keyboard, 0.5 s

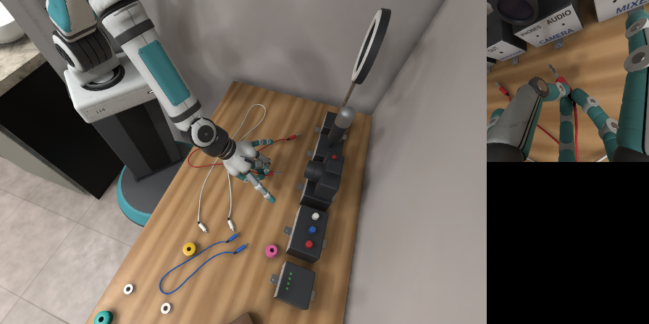R 55 638 362, 66 75 -2, -75 66 3, 7, tips 0 -9 144, 98 -32 141, 9 8 146, -10 9 146, -98 -32 141. Camera 719, -1 85 53, 100 1 0

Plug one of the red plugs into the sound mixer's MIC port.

> a29 f14 s119 e20 x7
